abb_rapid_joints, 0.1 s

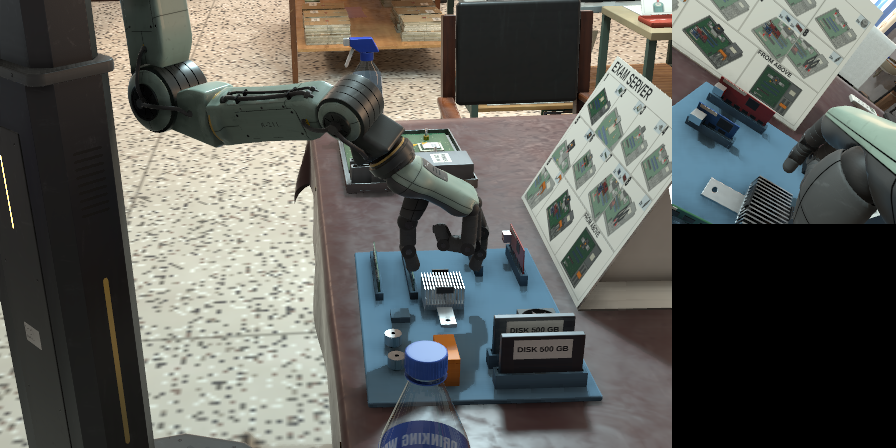R joints 81 -2 104 21 -69 -34, 236 -445 843, 2 -2 -100, 66 -75 2, 45, tips 20 12 149, 20 99 150, 8 52 90, -13 48 80. Torso joints 730. Base. Camera -669 -1157 1398, 64 66 -40, 71 -70 -2
MoveAbsJ [81.2,-1.9,103.6,21.0,-69.3,-34.5], vmax, fine, tool0;
g_MoveTo 44.8;
Set_thumb [19.8,12.0,148.8];
Set_index [19.5,99.5,149.9];
Set_middle [7.8,52.2,89.9];
Set_ring [-13.4,48.4,80.2];
Set_torso [730.4];
Set_base [0.0,0.0,0.0];

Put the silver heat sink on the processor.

MoveAbsJ [82.7,-0.9,101.5,24.0,-70.3,-40.2], vmax, fine, tool0;
g_MoveTo 44.5;
Set_thumb [19.8,12.3,148.8];
Set_index [19.5,99.8,149.9];
Set_middle [7.8,52.2,90.2];
Set_ring [-13.4,48.4,80.6];
